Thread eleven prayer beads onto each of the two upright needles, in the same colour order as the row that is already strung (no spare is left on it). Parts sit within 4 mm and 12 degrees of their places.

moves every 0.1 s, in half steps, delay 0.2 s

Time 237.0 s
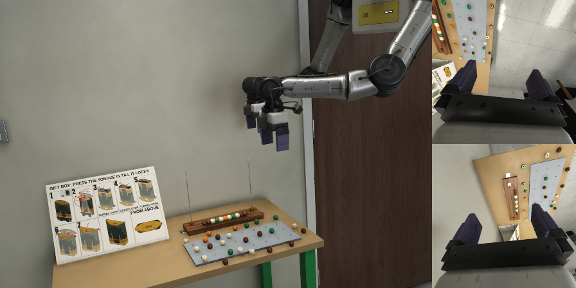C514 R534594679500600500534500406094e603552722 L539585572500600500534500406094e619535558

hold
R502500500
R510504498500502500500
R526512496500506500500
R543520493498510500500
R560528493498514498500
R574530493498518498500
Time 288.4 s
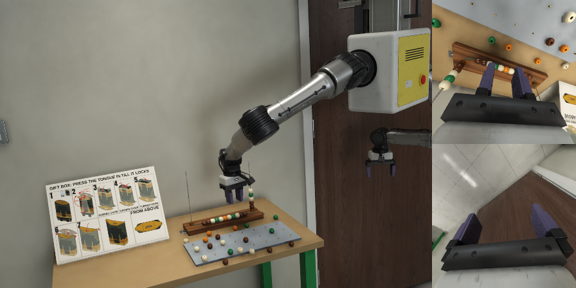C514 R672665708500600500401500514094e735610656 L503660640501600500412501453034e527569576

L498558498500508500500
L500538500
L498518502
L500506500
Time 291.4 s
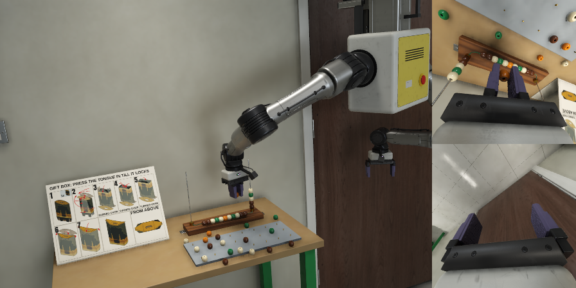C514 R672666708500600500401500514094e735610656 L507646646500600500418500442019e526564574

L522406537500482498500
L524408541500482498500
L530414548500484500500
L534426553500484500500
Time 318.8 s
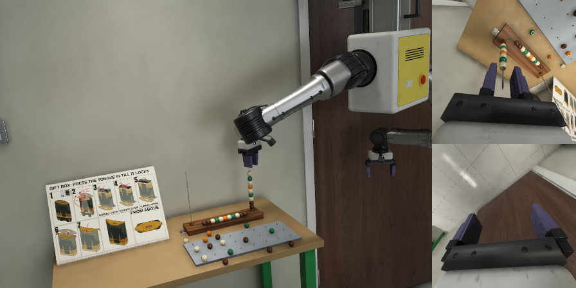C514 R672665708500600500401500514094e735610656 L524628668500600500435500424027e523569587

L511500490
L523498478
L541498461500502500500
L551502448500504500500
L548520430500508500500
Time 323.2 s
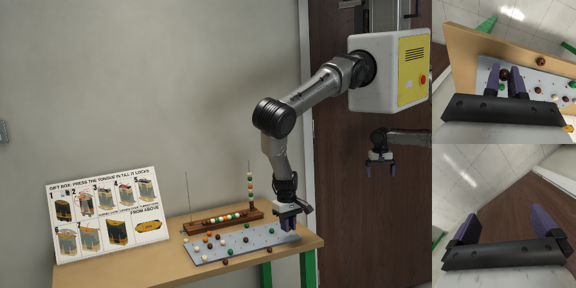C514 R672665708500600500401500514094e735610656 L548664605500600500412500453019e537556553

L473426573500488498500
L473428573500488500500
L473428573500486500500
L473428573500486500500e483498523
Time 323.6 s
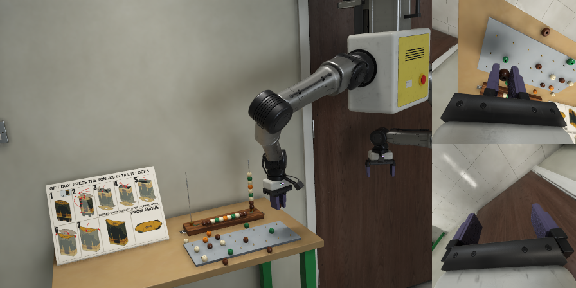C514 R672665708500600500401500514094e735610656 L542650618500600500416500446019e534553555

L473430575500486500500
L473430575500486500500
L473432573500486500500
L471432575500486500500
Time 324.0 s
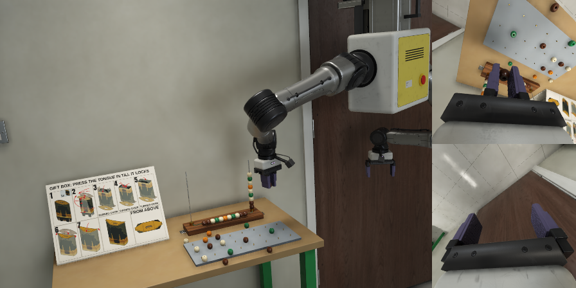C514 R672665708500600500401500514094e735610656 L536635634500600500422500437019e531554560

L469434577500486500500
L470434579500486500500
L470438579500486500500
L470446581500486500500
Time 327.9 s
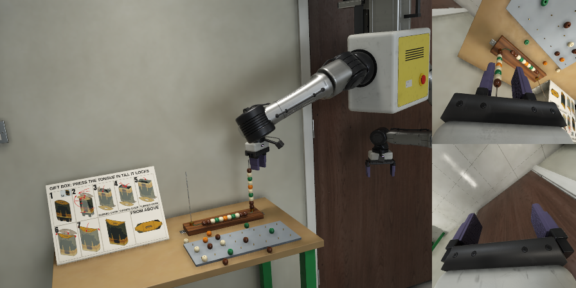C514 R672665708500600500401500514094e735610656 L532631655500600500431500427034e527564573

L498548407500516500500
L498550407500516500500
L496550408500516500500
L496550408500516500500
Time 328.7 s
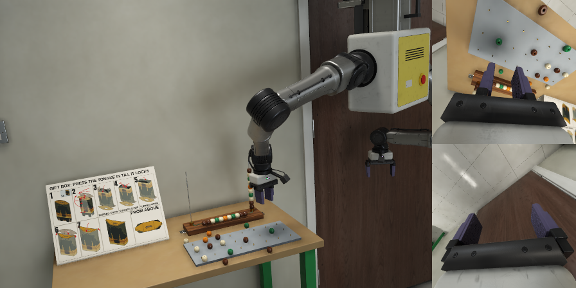C514 R672665708500600500401500514094e735610656 L532654613500600500416500446034e534550554

L495558414500514500500
L496558422500514500500
L498556434500512500500
L499548454498508500500
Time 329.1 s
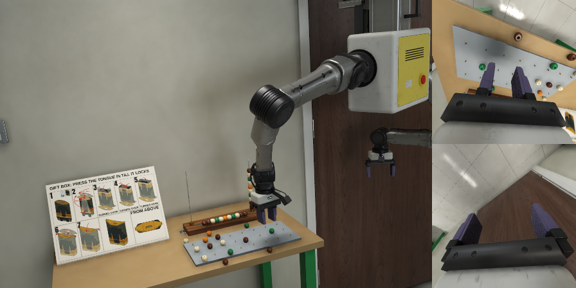C514 R672665708500600500401500514094e735610656 L531664597500600500411500455034e536550552

L498538474
L498526488
L499512496
hold
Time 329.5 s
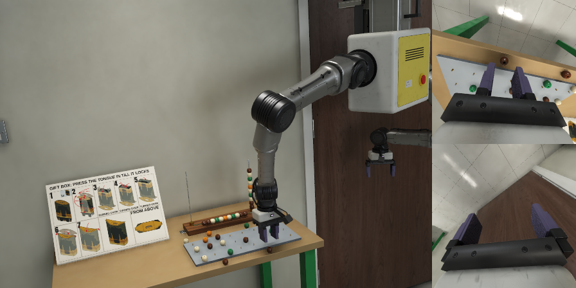C514 R672665708500600500401500514094e735610656 L531674588500600500409500459034e537554552

hold
L499508506
L499518508
L499532508
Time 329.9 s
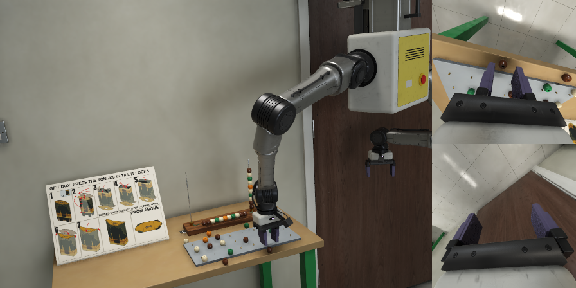C514 R672665708500600500401500514094e735610656 L531675588500600500409500459034e537555553

L500540502500500500482e496530517
L500538500
L498528502
L500514500
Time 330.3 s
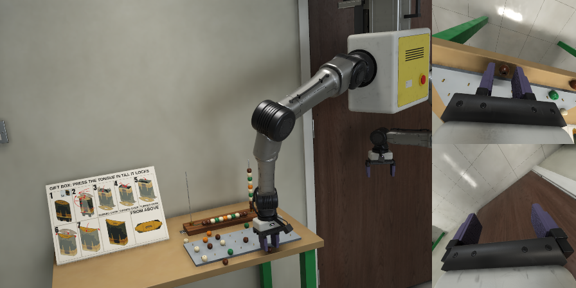C514 R672665708500600500401500514094e735610656 L530682589500600500409500459033e536562556

hold
L500500498
hold
L500500500500500500496
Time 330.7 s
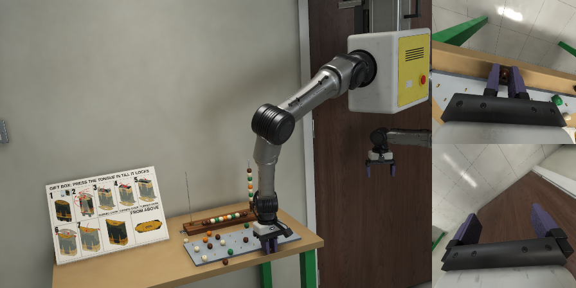C514 R672665708500600500401500514094e735610656 L530684589500600500409500459019e536563556

L500498500
L500486500
L500470502
L499448506500498500500
L498432514500496500500
L496424537500492500500
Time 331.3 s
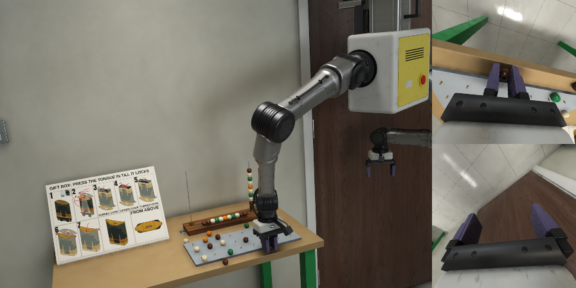C514 R672665708500600500401500514094e735610656 L531680589500600500409500459019e536558554

L495422561502488500500
L494424578502486500500
L492426580500486500500
L492428580500486500500
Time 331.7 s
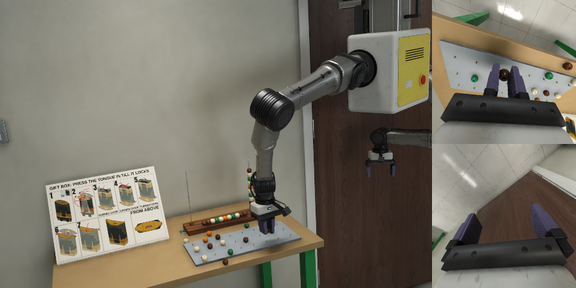C514 R672666708500600500401500514094e735610656 L530664598500600500412500453019e535549552

L494428582500486500500
L494430582500486498500
L492430582500486498500
L492430582500486500500
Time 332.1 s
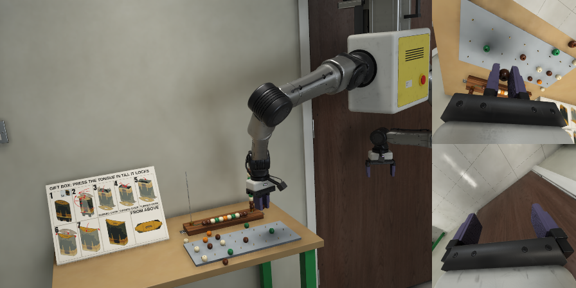C514 R672665708500600500401500514094e735610656 L528648615500600500417500444019e534548554

L492430582500486500500
L492432582500486500500
L493432584500486500500
L493432584500486500500
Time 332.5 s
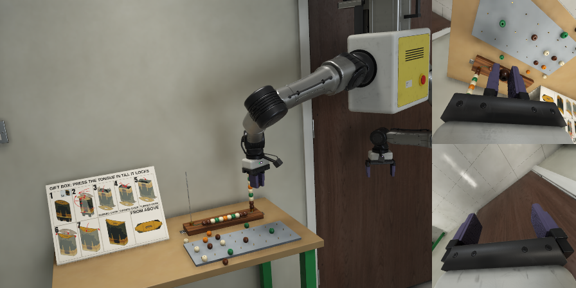C514 R672665708500600500401500514094e735610656 L526633632500600500423500436019e530552560

L493434586500488500500e473520559
L491440588500488500500e472522569
L490446591500486500500
L493468586500490500500
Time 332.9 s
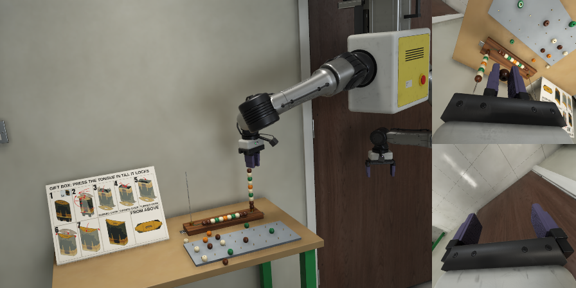C514 R672665707500600500401500514094e735610656 L524617653500600500431500428019e525557572

L494490578500494500500
L496510553
L496520529
L500516510
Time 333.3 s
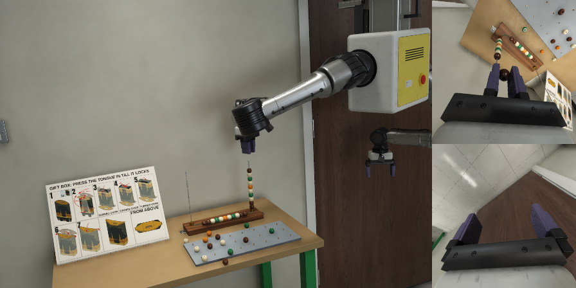C514 R672665708500600500401500514094e735610655 L522613668501600500435500424019e521563587

hold
hold
hold
L498514498
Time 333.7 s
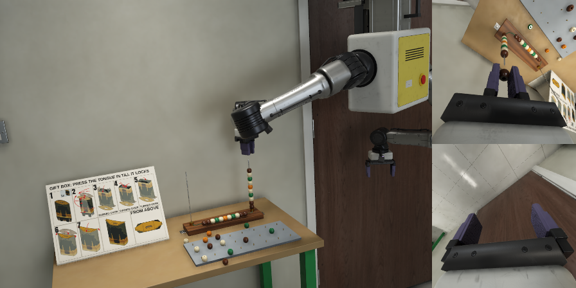C514 R672665708500600500401500514094e735610656 L522616670500600500435500424019e521565589

L498526498
L498530498
L500526498
L500526500
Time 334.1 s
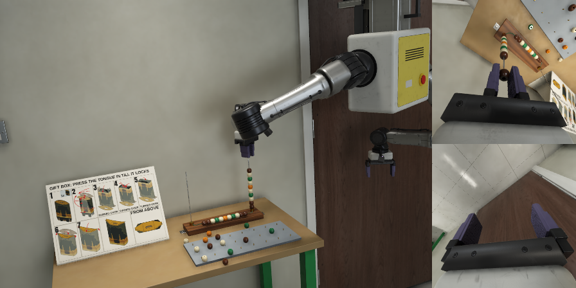C514 R672665708500600500401500514094e735610656 L522620670500600500435500424019e522566588

L500528500
L500532500
L500530500
L500518500
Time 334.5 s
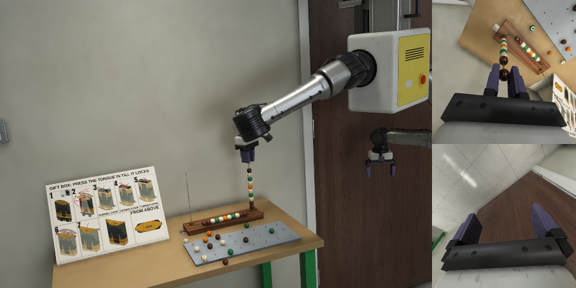C514 R672665708500600500401500514094e735610656 L522627670500600500435500424019e523568589

hold
hold
L500500500500500500510
L500500500500500500508
hold
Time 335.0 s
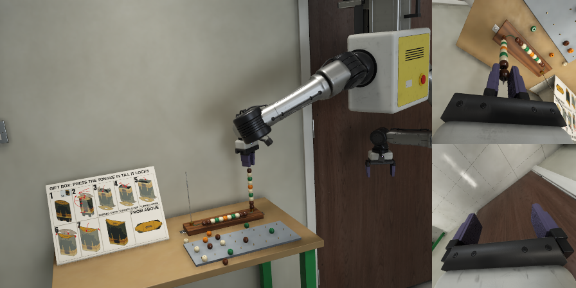C514 R672665708500600500401500514094e735610656 L522628670500600500435500424019e523569589

hold
L502500498500500500506
L511500490
L523498478
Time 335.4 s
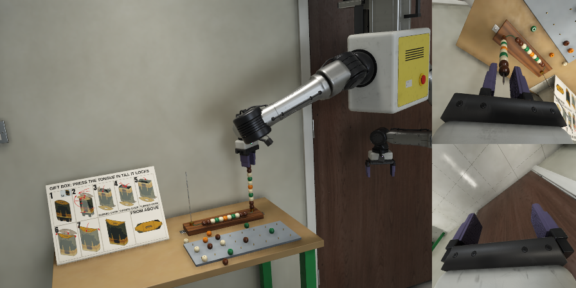C514 R672665708500600500401500514094e735610656 L522628669500600500435500424027e523569589

L539498464500504500500
L546498455500508500500
L530510447500520500500
L507524442500532500500
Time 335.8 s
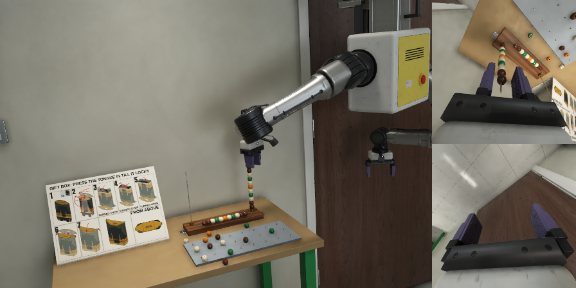C514 R672665708500600500401500514094e735610656 L529628663500600500433500426033e524568583

L491532441500536500500
L483534444500536500500
L482536446500538500500
L480536448500538500500
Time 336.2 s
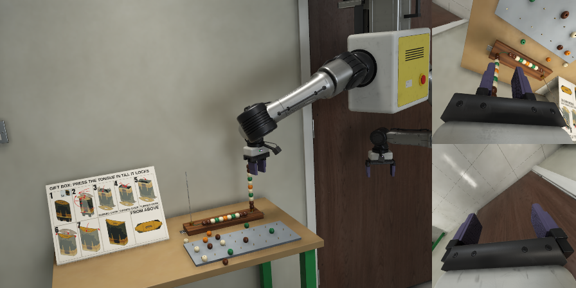C514 R672665708500600500401500514094e735610656 L528635650500600500415500448033e527563573

L480536446500538500500
L478534447500536500500
L478534447500536500500
L478536447500538500500
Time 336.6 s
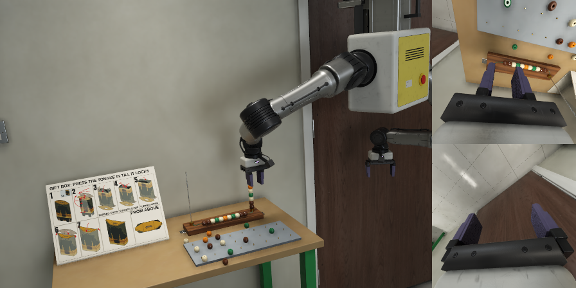C514 R672665708500600500401500514094e735610656 L524643638500600500404500473033e529560566

L478536449500538500500
L478536449500538500500
L478536449500536500500
L476538449500536500500
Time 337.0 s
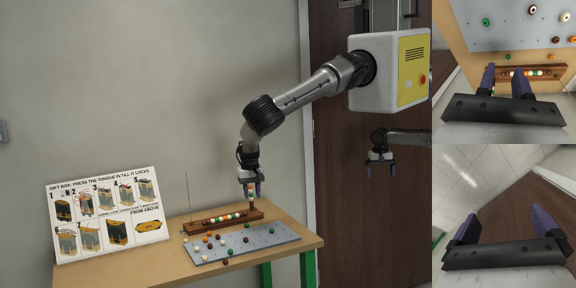C514 R672665708500600500401500514094e735610656 L520649629500600500400500497033e531557562

L478538451500538500500
L478540451500538500500
L479540453500538500500
L481544452500536502500
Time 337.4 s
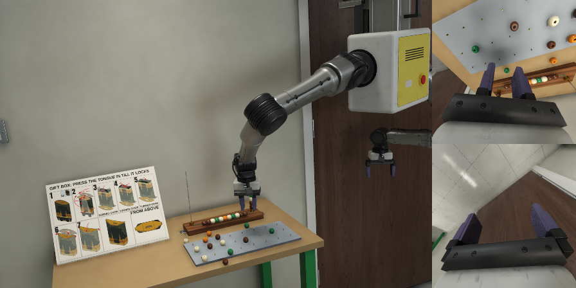C514 R672665708500600500401500514094e735610656 L515659617500600500404500528033e532556560

L481546456500536502500
L484548462500532500500
L488542474500520500500
L494534485
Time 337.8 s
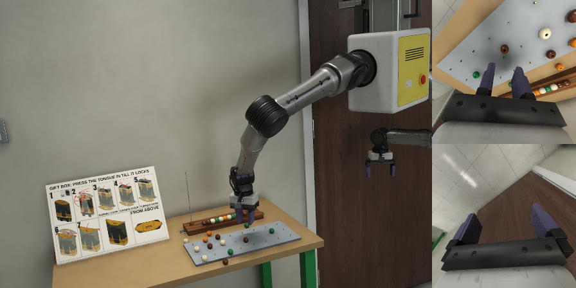C514 R672665708500600500401500514094e735610656 L512667608500600500412500548033e533559560

L497518492e495506509
hold
hold
L500500500
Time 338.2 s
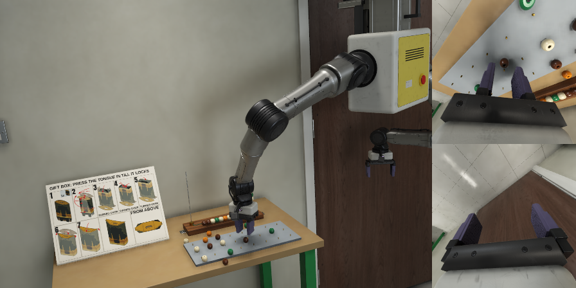C514 R672665708500600500401500514094e735610656 L511672606500600501414500551033e532561561

L502502500
L500510502
L500520502
L502534502
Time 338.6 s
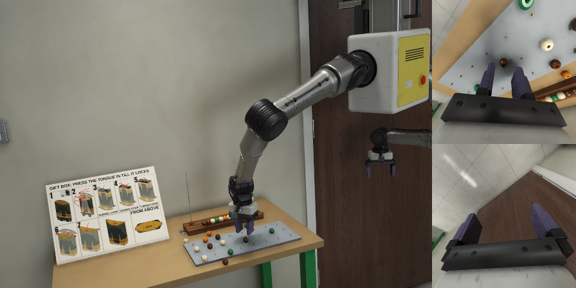C514 R672665708500600500401500514094e735610656 L511673606500600500414500551033e532561562

L502542502498500500482
L500538502
L500526502500500500500
L500512500
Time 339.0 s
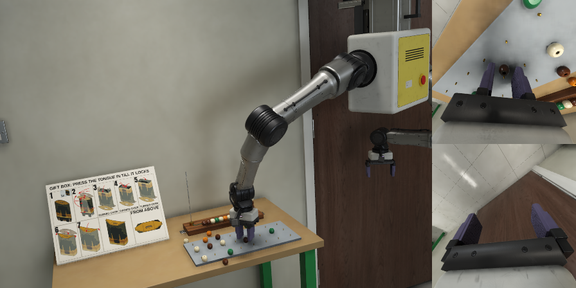C514 R672665708500600500401500514094e735610656 L511680607500600500414500551029e532567565

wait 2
L500502500
hold
L500500500
L500488500
L500470500
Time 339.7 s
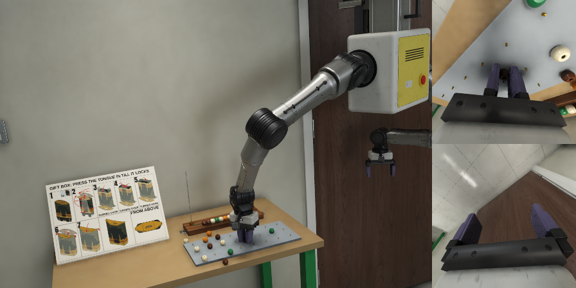C514 R672665708500600500401500514094e735610656 L511682607500600500414500551019e532568566

L494448503
L489432508
L473420520
L457416535
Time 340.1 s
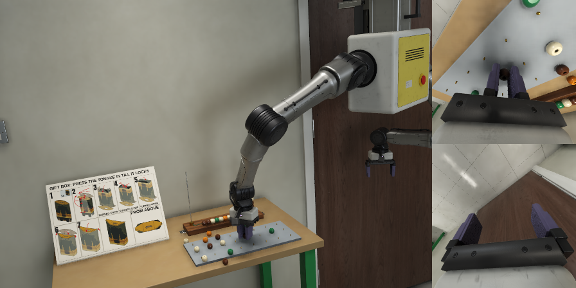C514 R672665708500600500401500514094e735610656 L510672608500600500414500551019e532561562

L448418542
L446420545
L446420545
L444420545
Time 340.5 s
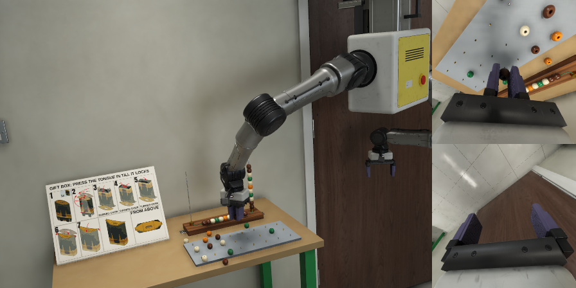C514 R672665708500600500401500514094e735610656 L501657614500600500414500551019e530555561

L442422545
L442422545
L442424547
L442424547
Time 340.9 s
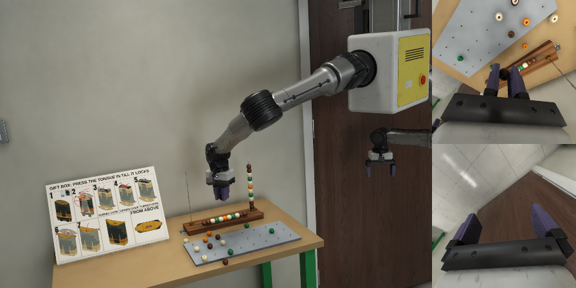C514 R672665708500600500401500514094e735610656 L489640624500600500414500551019e528553565

L440426547
L439428550e477496548
L435432552
L433440555
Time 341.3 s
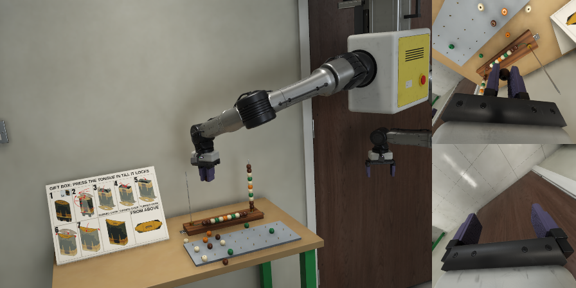C514 R672665708500600500401500514094e735610656 L477624633500600500414500551019e524553573

L435464552
L442488547
L461510534
L476522518
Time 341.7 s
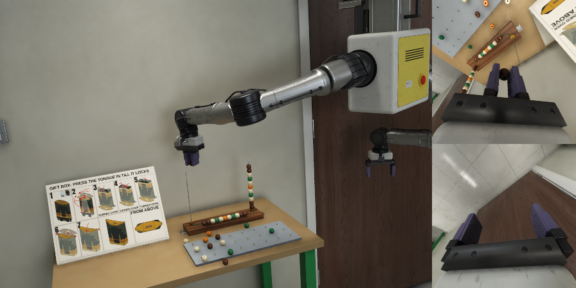C514 R672665708500600500401500514094e735610655 L463613644501600500414500551019e518555588

L491520505
L498508500
hold
hold
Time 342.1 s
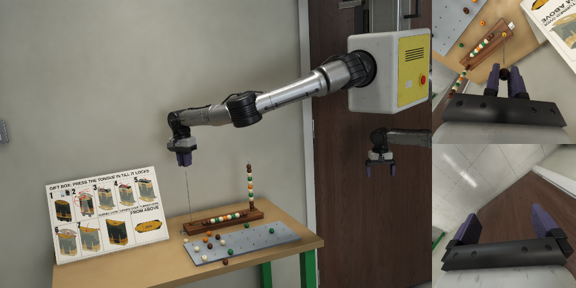C514 R672665708500600500401500514094e735610656 L458616648500600500414500551019e518557593

L500512500
L500524500
L500528500
L500524500
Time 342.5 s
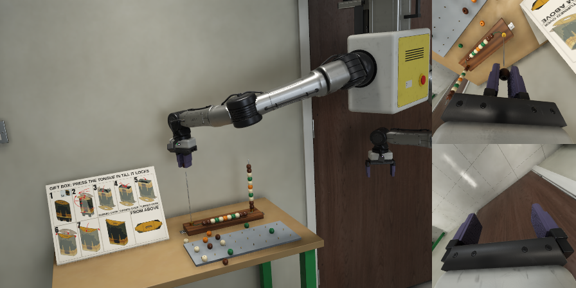C514 R672665708500600500401500514094e735610656 L458619648500600500414500551019e518558594

L500524498
L500528498
L500530500
L500530500
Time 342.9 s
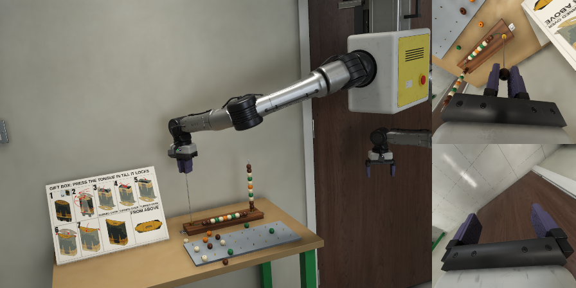C514 R672665708500600500401500514094e735610656 L458624648500600500414500551019e518560595

L500520500
hold
hold
hold
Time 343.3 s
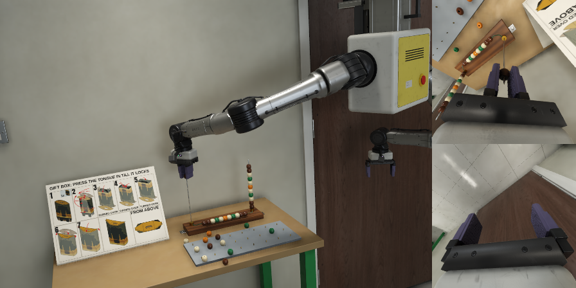C514 R672665708500600500401500514094e735610656 L458628648500600500414500551019e519562596

hold
L500500500500500500510
L500500500500500500508
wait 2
L500500498500500500505
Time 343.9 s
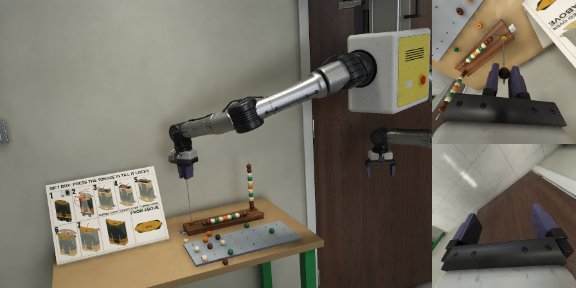C514 R672665708500600500401500514094e735610656 L458628648500600500414500551029e519562596

L492500489
L484498476
L473496458
L471498440500498500500
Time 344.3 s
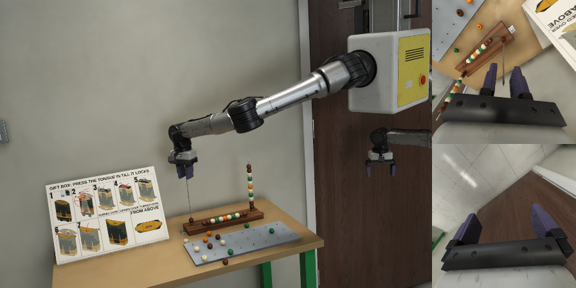C514 R672665708500600500401500514094e735610656 L457628645500600500414500551027e519562596

L491514425500488500500
L518534416500476500500e512492433
L536546416500470500500
L544548418500470500500
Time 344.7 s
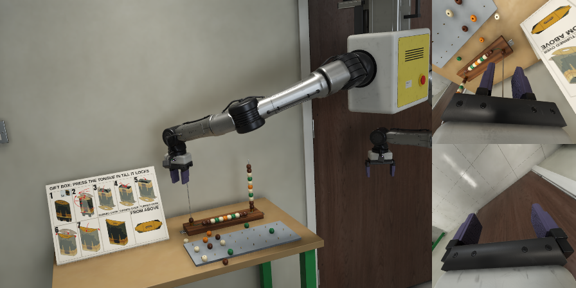C514 R672665708500600500401500514094e735610656 L456632628500600500409500541034e520561587

L547548420500470500500
L547548420500468500500
L549550422500468500500
L549550424500468500500
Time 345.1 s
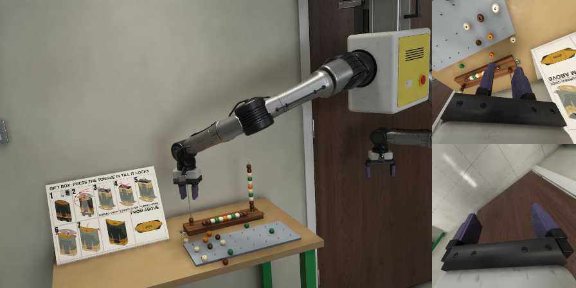C514 R672665708500600500401500514094e735610656 L465641613500600500402500522034e525559572

L549550424500470500500
L549550424500470498500
L549552424502468498500
L549554426500468500500
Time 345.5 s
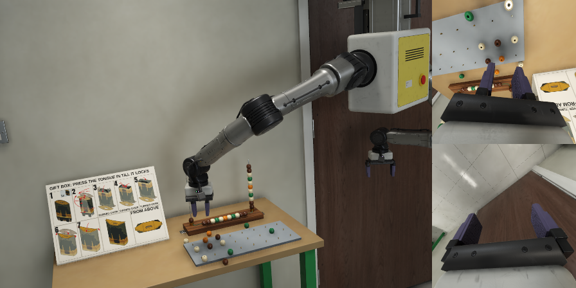C514 R672665708500600500401500514094e735610656 L477653595500600500400500496034e530556562

L547558426500470500500
L546558430500470500500
L537556440500474500500
L531554453500480500500
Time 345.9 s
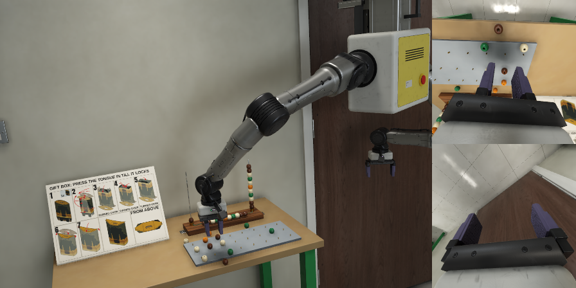C514 R672665708500600500401500514094e735610656 L486664582500600500403500476034e533556557

L520546471500490500500
L512532484
L503516493
L500506498
